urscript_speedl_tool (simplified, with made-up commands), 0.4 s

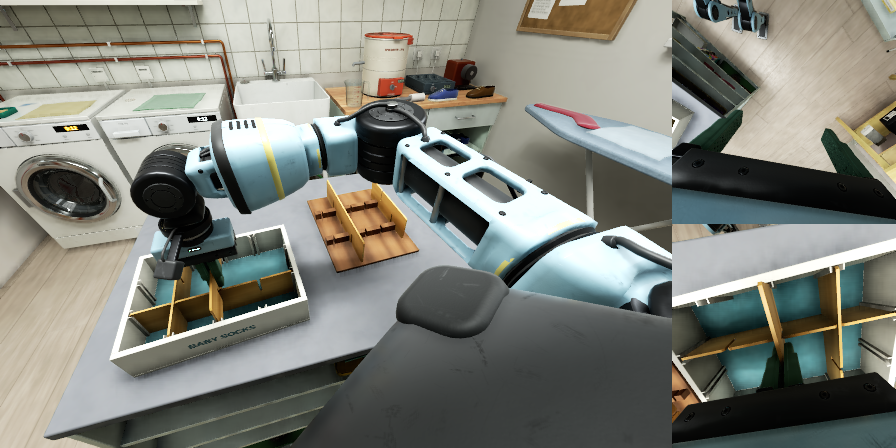R -224 390 291, -1 100 0, -94 0 -34, 3. L -433 177 -201, 0 100 0, -69 0 -72, 110. Base. Head -46 41. Camera 468, 0 65 76, 100 0 0

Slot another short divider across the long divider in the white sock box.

right: speedl(in_tool([0.002, 0.000, 0.021, 0.00, 0.00, 0.00]), a=5)
right: rq_move(255)
left: speedl(in_tool([0.000, 0.000, 0.000, 0.00, 0.00, 0.00]), a=5)
left: rq_move(0)
set_base([0.000, 0.000, 0.000])
set_head([0.00, 0.00])
